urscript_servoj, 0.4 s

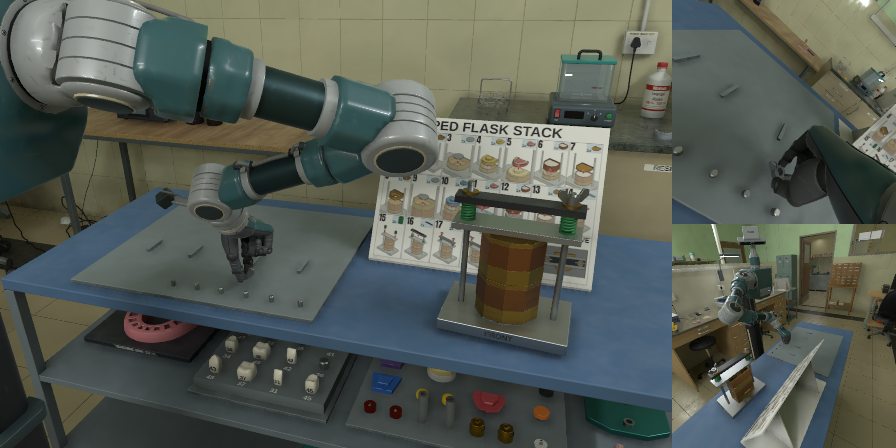R joints 61 56 -113 131 5 -72 100, 368 -128 888, 0 0 -100, 100 2 0, 6, tips 15 31 125, 15 61 126, 7 44 66, -10 42 59, -21 41 53. Torso joints 816. Base. Camera -450 -585 1397, 86 29 -41, 31 -95 -2
servoj([1.0660, 0.9737, -1.9680, 2.2924, 0.0858, -1.2546, 1.7465])
rq_move(239)
set_thumb([0.015, 0.031, 0.125])
set_index([0.015, 0.061, 0.126])
set_middle([0.007, 0.044, 0.066])
set_ring([-0.010, 0.042, 0.059])
set_little([-0.021, 0.041, 0.053])
set_torso([0.816])
set_base([0.000, 0.000, 0.0000])

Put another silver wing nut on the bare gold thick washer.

servoj([1.1618, 1.0629, -1.9122, 2.3917, 0.2215, -1.2720, 1.6549])
rq_move(255)
set_thumb([0.015, 0.039, 0.123])
set_index([0.016, 0.053, 0.124])
set_little([-0.021, 0.041, 0.052])
set_base([0.000, 0.000, 0.0002])
